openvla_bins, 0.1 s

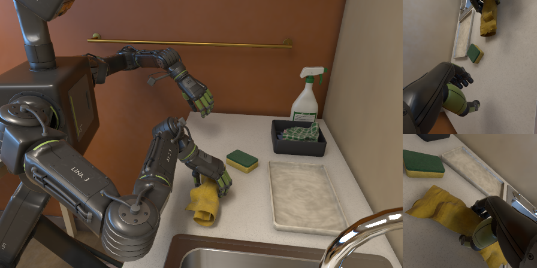R 27 156 870, 3 85 52, 100 1 -6, 46, tips 15 17 124, 21 78 125, 4 77 125, -13 75 122, -28 74 109. L -8 -85 1125, 30 71 64, -62 -36 70, 42, tips 15 -19 124, 21 -75 125, 4 -76 126, -13 -76 122, -28 -77 109. Base. Camera 1483, 0 -89 -46

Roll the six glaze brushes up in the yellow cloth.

133 125 127 129 128 128 82 128 128 128 128 128 128 128 128 128 128 128 128 128 128 128 128 128 128 128 128 128 110 128 128 128 128 128 128 128 128 128 128 128 128 128 128 128 128 128 128
